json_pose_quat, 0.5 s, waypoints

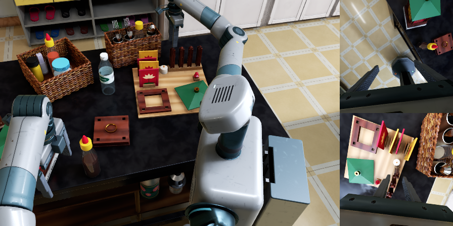R 326 -834 195, 0 1 -100, 48 -88 -1, 44. L 514 95 378, 0 0 -100, 0 -100 0, 128. Base. Camera 152 528 1188, 8 -66 -75, -99 -17 4
{"right": {"position": [0.326, -0.834, 0.195], "rotation": [0.004, -0.968, -0.250, -0.001], "gripper": 0.044}, "left": {"position": [0.514, 0.095, 0.378], "rotation": [0.001, -1.000, -0.001, 0.001], "gripper": 0.128}, "base": [0.000, 0.000, 0.000]}

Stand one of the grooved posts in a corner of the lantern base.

{"right": {"position": [0.326, -0.838, 0.186], "rotation": [0.001, -0.970, -0.245, 0.000]}, "left": {"rotation": [0.000, -1.000, -0.001, 0.000]}}
